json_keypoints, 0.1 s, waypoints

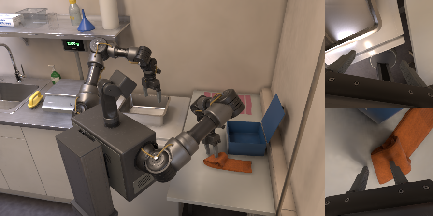R 495 -209 33, -5 -27 -96, -17 -95 28, 52. L 496 228 212, 0 -7 -100, -7 -100 7, 110. Base. Camera -478 -833 1055, 59 60 -54, 69 -72 -4
{"right": {"points": [500.8, -176.9, 148.3, 501.0, -175.5, 23.1, 489.0, -243.4, 42.9]}, "left": {"points": [496.6, 236.0, 332.1, 492.1, 162.9, 217.0, 500.6, 292.1, 207.8]}, "base": [0.0, 0.0, 0.000]}

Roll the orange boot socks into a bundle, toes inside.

{"right": {"points": [497.6, -193.8, 139.0, 495.3, -208.1, 19.5, 491.8, -227.3, 23.5]}, "left": {"points": [496.3, 236.1, 332.4, 491.0, 163.1, 217.2, 499.8, 292.5, 208.1]}}
